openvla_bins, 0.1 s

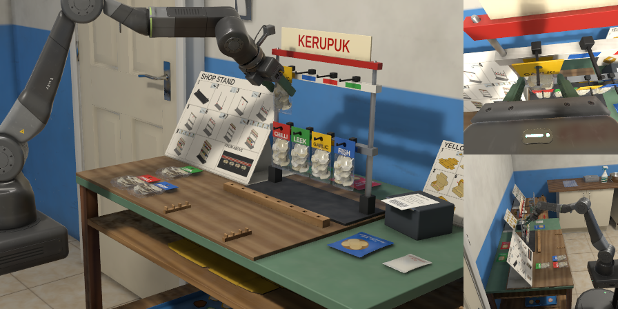R 131 -175 1904, 58 51 63, 63 21 -75, 67. Base. Camera 617, 1 -97 -26

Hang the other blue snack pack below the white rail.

125 129 126 128 128 128 156 128 128 128
